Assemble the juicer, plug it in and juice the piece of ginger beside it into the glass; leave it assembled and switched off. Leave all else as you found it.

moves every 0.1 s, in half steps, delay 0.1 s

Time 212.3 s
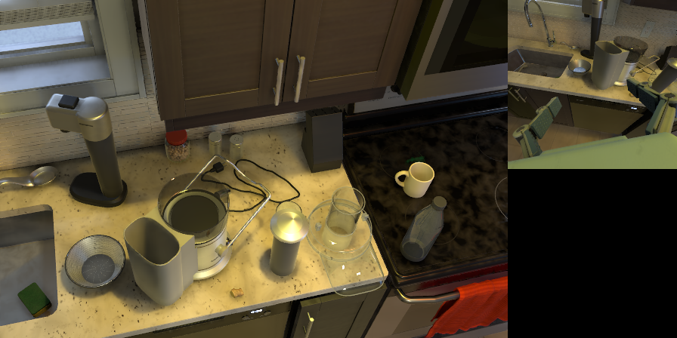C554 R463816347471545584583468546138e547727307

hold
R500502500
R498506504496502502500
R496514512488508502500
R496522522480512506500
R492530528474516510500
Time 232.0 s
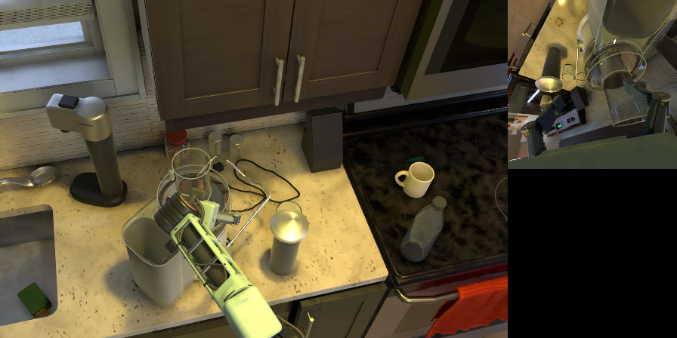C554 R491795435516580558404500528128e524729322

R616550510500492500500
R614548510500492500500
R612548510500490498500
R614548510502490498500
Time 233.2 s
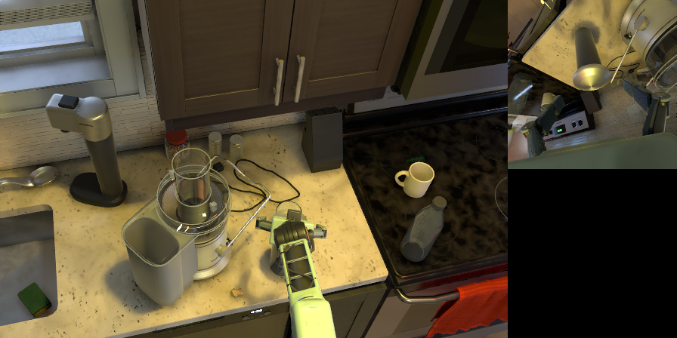C554 R541816439509579561401500514128e539727315

R502518512500500500493
R506552536
R506570550
R506566546
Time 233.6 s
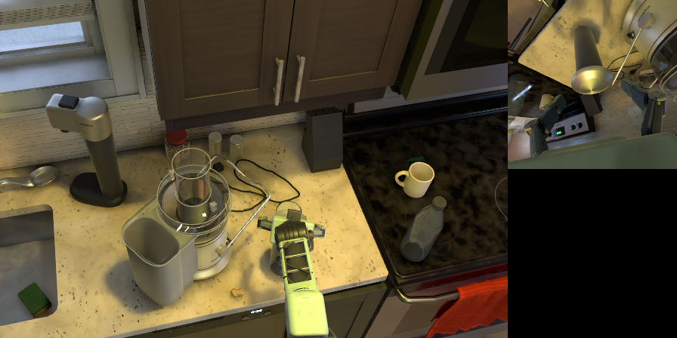C554 R541823444509579561401500514121e535728321

R506542528500500500500
R504516512
hold
hold
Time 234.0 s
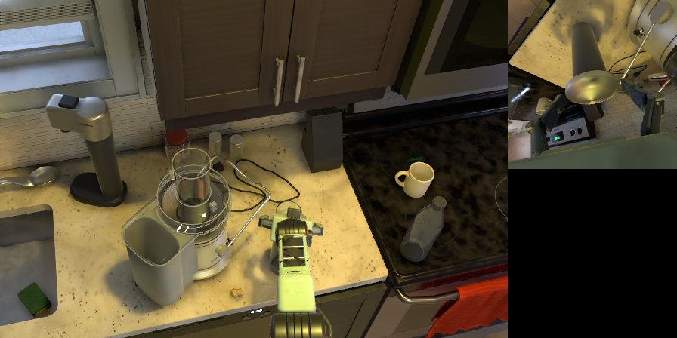C554 R542830449509579561401500514121e531731331

R500500500500500500477
hold
hold
hold
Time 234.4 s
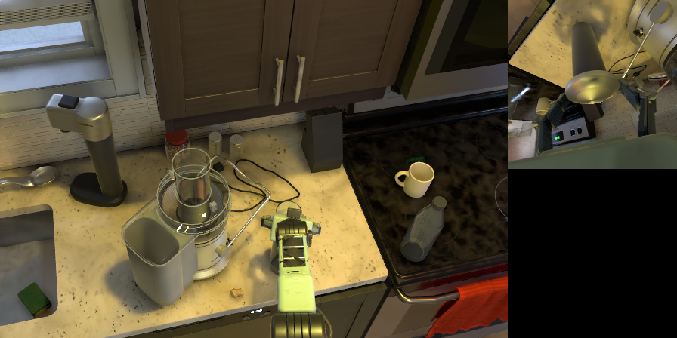C554 R542830449509579561401500514104e531731331

hold
R500500500500500500492
hold
hold
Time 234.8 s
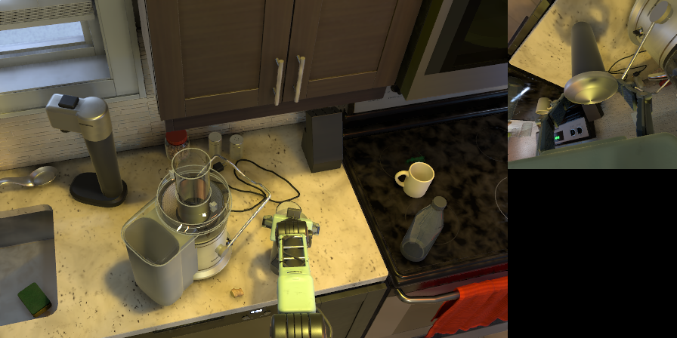C554 R542830449509579561401500514102e531731331

R528480520
R560462540500502500500
R586468554500506502500
R592488556502506500500e516518552
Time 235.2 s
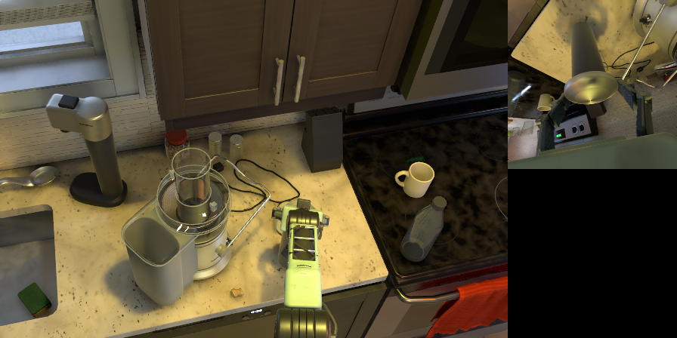C554 R550825455509579560401500515102e533731333

R592498562502506500500
R588500566502508500500
R584500572502508498500
R578500578502506498500
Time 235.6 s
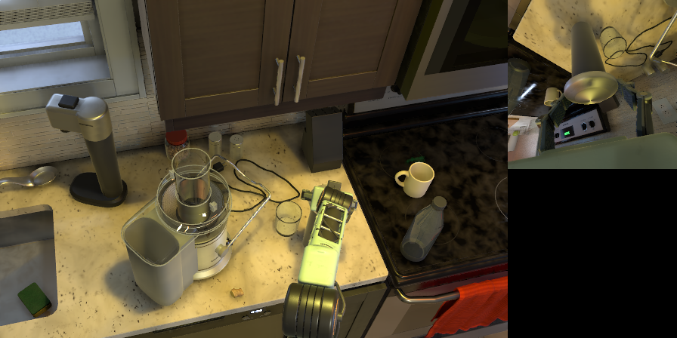C554 R568825466512580559402500520102e538736347

R574500582502506500500
R572502584502506500500
R564506580
R556510570502504498500
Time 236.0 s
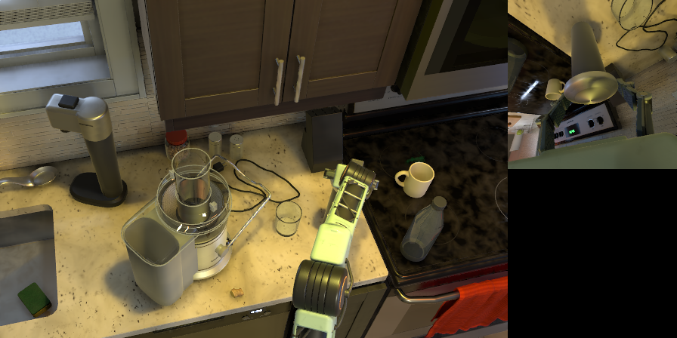C554 R585826484514580559403500524102e545747363

R542520548
R524528524504502498518
R510518508
R502504502502500500500
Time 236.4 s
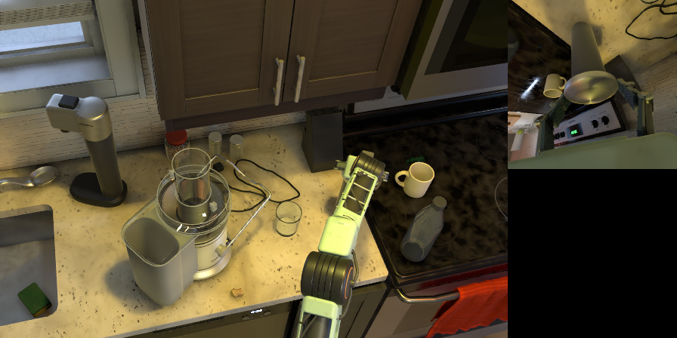C554 R594831495516579559403500526108e550758374

hold
hold
hold
hold
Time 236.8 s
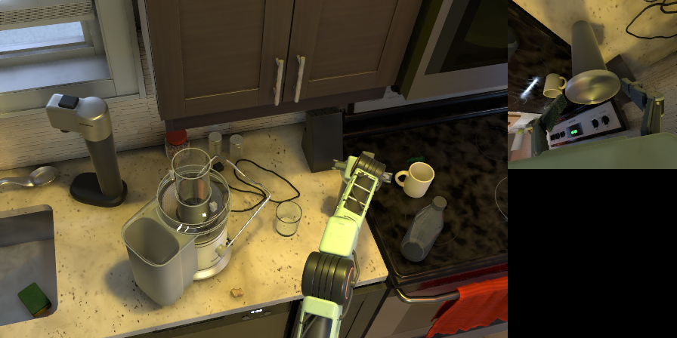C554 R594831495516579560403500526120e551758374

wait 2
R492460476
R484420454500498500460
R468412442500492500460
R452448446500480500460
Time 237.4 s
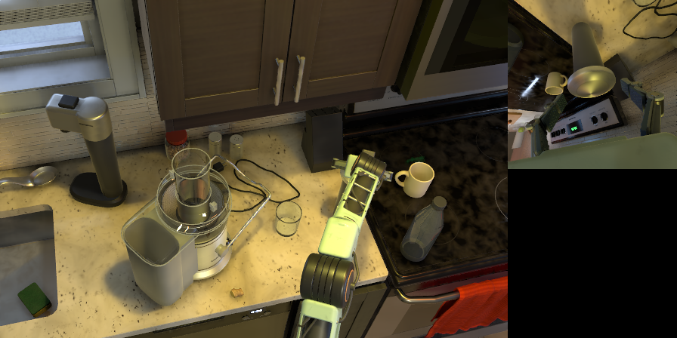C554 R592822490516579560403500525117e549752368

R426504458502464502460
R404544464502450502460
R392564468504444502460
R388568470504444502460
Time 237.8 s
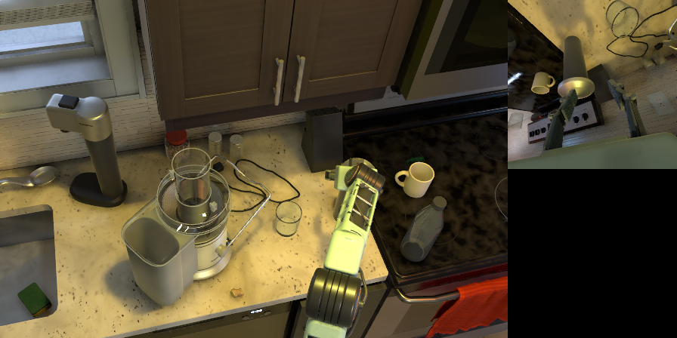C554 R577820480500578563400500501065e550743356

R392566468504444502460
R390568468504444502464e538514508
R396566482506452504500e534524522
R398570500506460504500
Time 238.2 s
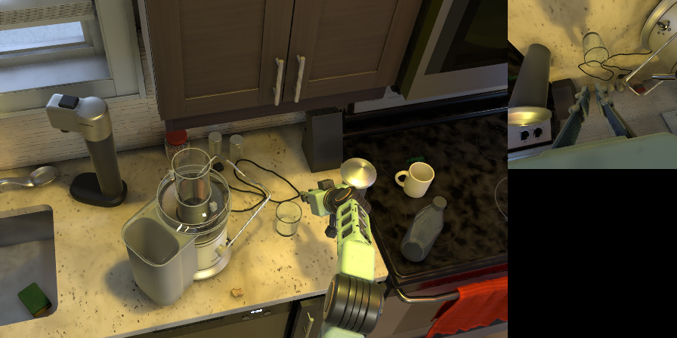C554 R554835474474575560408500461008e558743354

R414570526508476506500
R430562542510492506500
R458540530
R486512510502500502500
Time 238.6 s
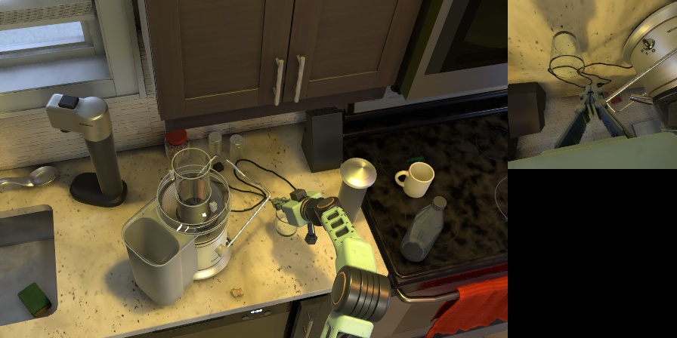C554 R534849478460571558417500444000e564752364

hold
hold
hold
hold
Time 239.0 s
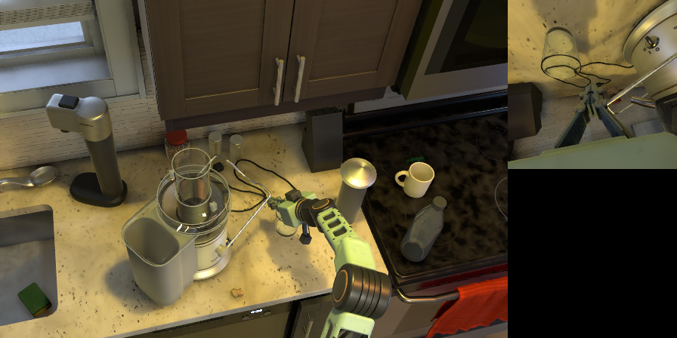C554 R533851479460570559417500444000e565753365

R490460492502496500500
R480420480502490500500
R470402466502486500500
R460408460500486500500
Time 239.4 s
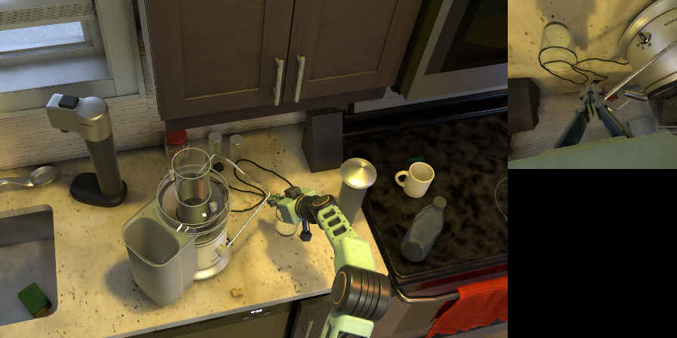C554 R531843477458569558419500441000e563749361

R454416452500488500500
R448422444500488502500
R444432438500486502500
R442440434500486500500
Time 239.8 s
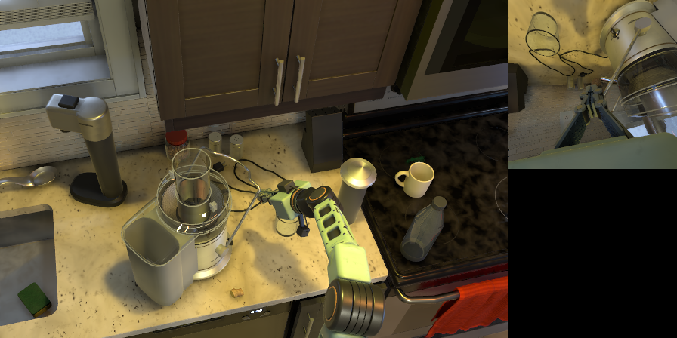C554 R522825467453569555425501434000e557740349

R442448428498486500500
R442456424498488502500
R454470436500490502500
R466482452500492500500
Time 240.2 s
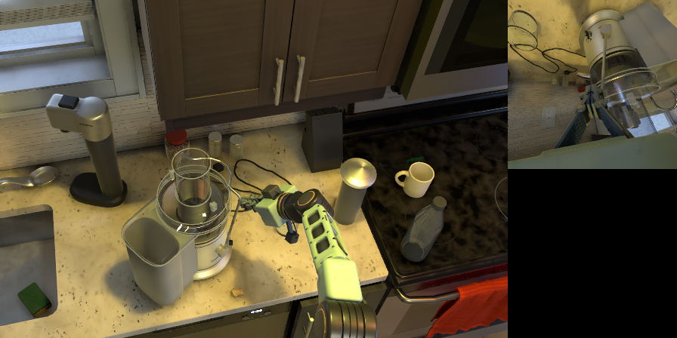C554 R510814453448569550431500427000e551733336

R476490466500494500500
R480494472498494500500
R488496482
hold
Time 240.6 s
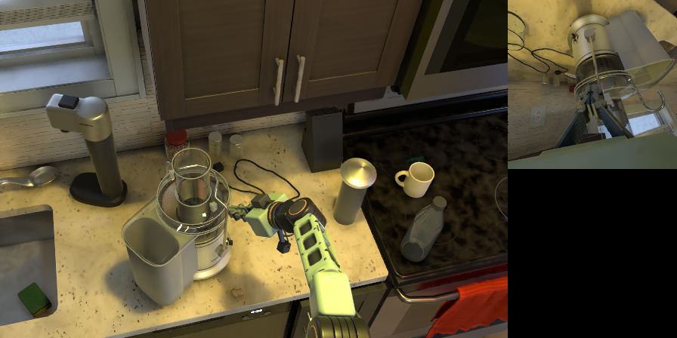C554 R504811444446569548434501424000e547730329

hold
hold
hold
hold
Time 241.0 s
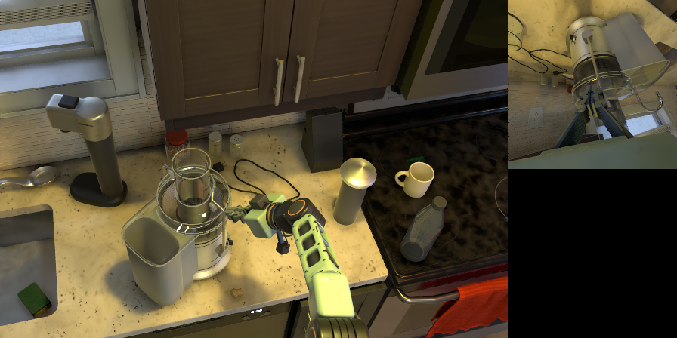C554 R504811443445570547435500424000e547730329

R538506496
R572518490500496500540
R580552480500488498540
R562586472498480496540
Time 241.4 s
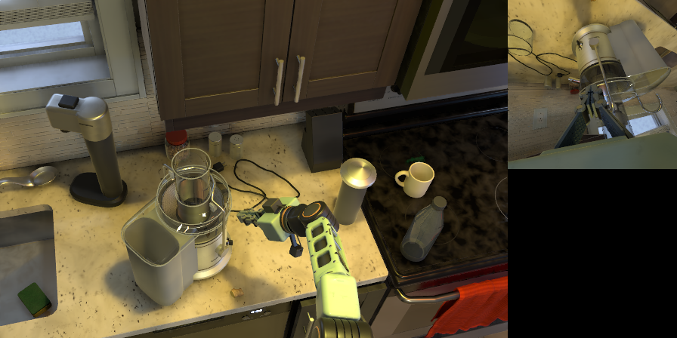C554 R514814442445570546437501423001e549730329

R550604468496476494540
R548610464496476494540
R546608466496476494540
R546610464496474494540
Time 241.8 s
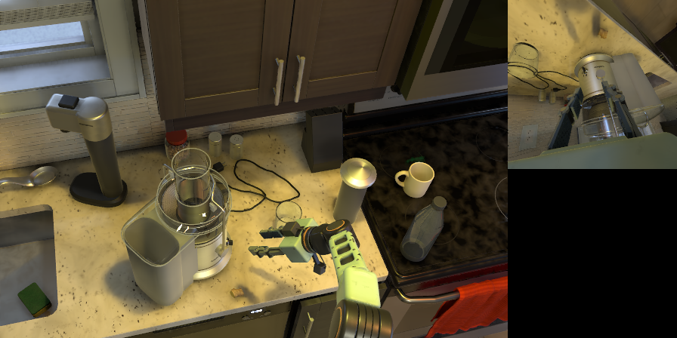C554 R525836435440573534451501413053e558734338

R548610466496474492540
R546602468496478492535
R526562480498486496500
R508522492
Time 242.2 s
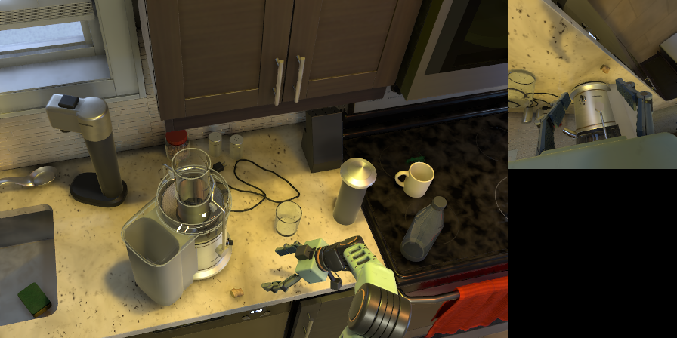C554 R534859428439576521467500405109e569743349

hold
hold
hold
hold
B503498500
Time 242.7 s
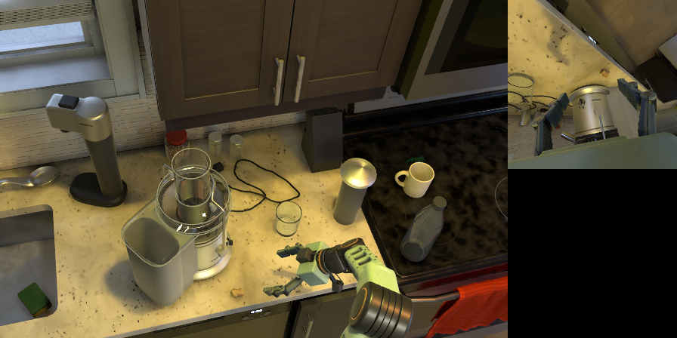C554 R534859427439576521468500405110e571745350

B512491498
B524483496
B534476495
B538474495
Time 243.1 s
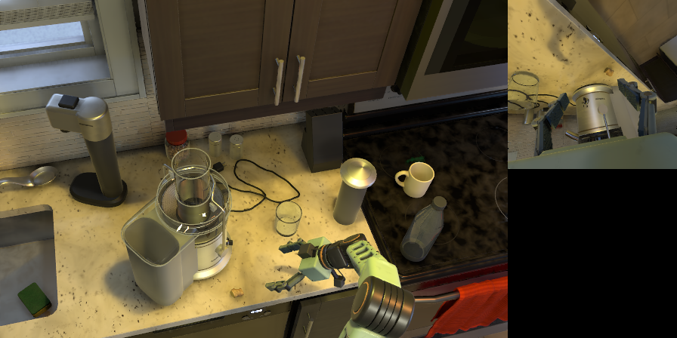C554 R536859431439576521468501405110e573745356

B535475495
B526481496
B512491498
B503498500
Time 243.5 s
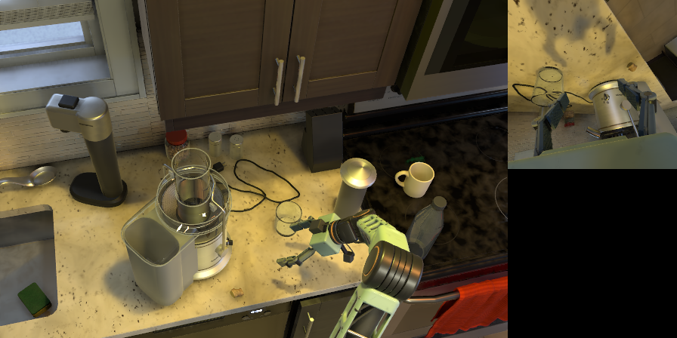C554 R545860451439576522466500406110e579745372

hold
B500500500
B502498499
B504497499
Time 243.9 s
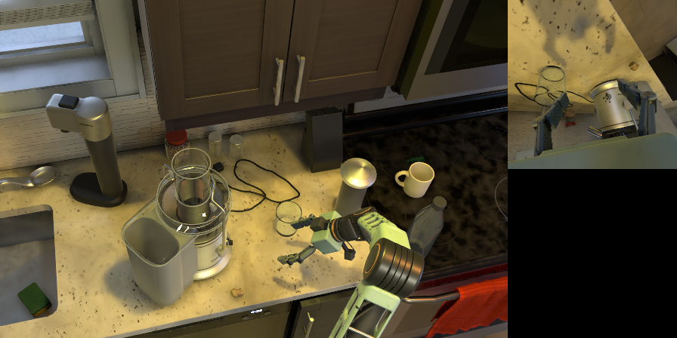C554 R545859451439576522466500406110e580745373

B505497499
B506496500
B506496500
B506496499
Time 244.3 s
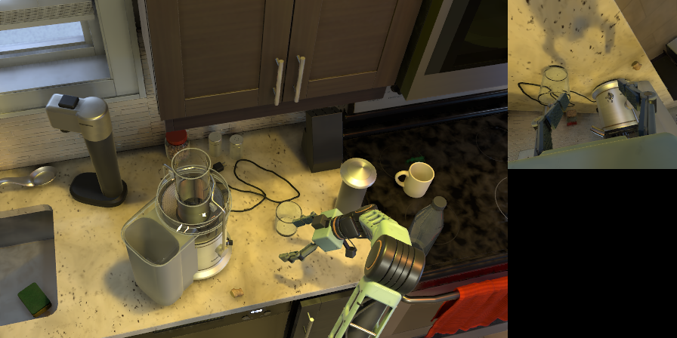C554 R546859453439576522466500406110e581745376

B507495498
B508494499
B508494499
B508494499
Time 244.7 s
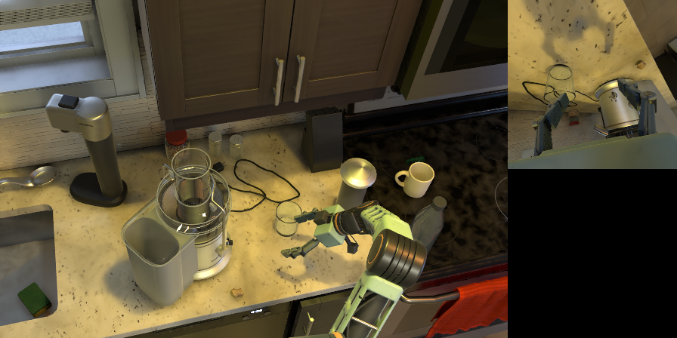C554 R548859457439576522466500406110e582745379

B508494499
B509494499
B509494499
B509494499
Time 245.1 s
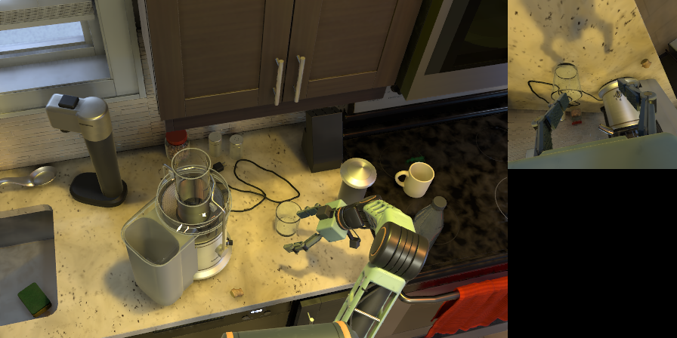C554 R549859460439576523465500406110e584745383

B508494498
B508494498
B508494499
B509494499
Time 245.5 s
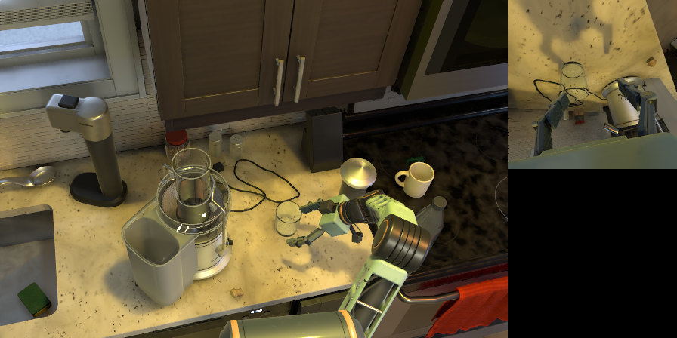C554 R552859465439576523465500406110e585745387

B508495499
B507495499
B506495499
B506496499
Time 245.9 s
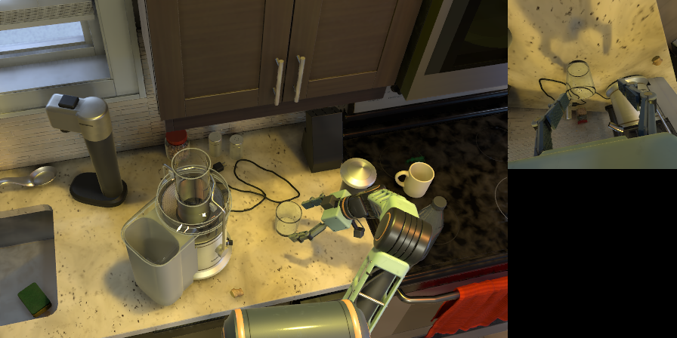C554 R554859469439576523465500406110e587745391

B506496499
B505497499
B504497500
B503498500
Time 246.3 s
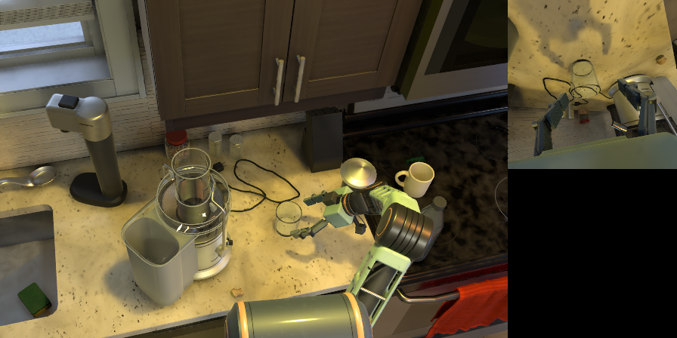C554 R555859472440576523464500407110e588745394

hold
B501499499
hold
B501499500
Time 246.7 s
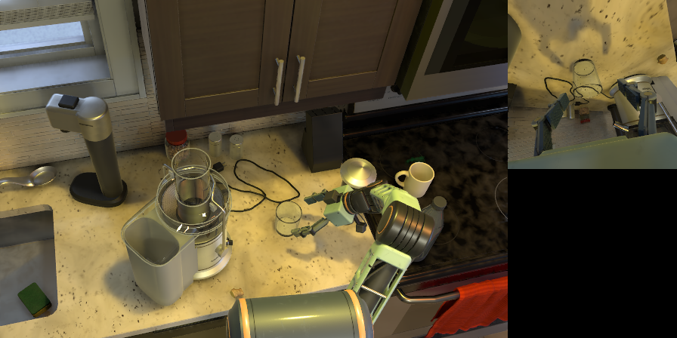C554 R555859473440576523464500407110e589745395

B501499500
B502499500
B503499500
B504498500
